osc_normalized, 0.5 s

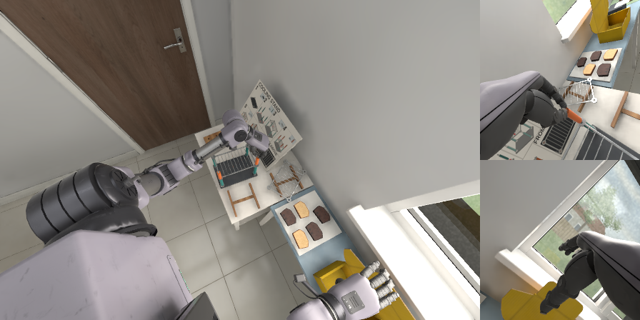R 427 -211 1128, 62 -24 -74, 75 -7 65, 96, tips 15 -12 123, 26 105 124, 5 106 125, -16 106 122, -40 102 103. L 467 299 1016, 1 -4 -100, -71 71 -3, 0, tips 14 -39 124, 21 -56 125, 5 -45 63, -12 -43 56, -28 -40 50. Base. Head 55 65. Camera 195 50 1722, 24 35 -90, 82 -57 0

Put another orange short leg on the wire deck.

[0.000, 0.000, 0.000, 0.000, 0.000, 0.000, -1.00, 0.000, 0.000, 0.000, 0.000, 0.000, 0.000, 0.000, 0.000, 0.000, 0.000, 0.000, 0.000, 0.000, 0.000, 0.000, -0.006, -0.005, -0.025, 0.000, 0.000, 0.000, 1.00, 0.000, 0.000, 0.000, 0.000, 0.000, 0.000, 0.000, 0.000, 0.000, 0.000, 0.000, 0.000, 0.000, 0.000, 0.000, 0.000, 0.000, 0.000, 0.000, 0.000]
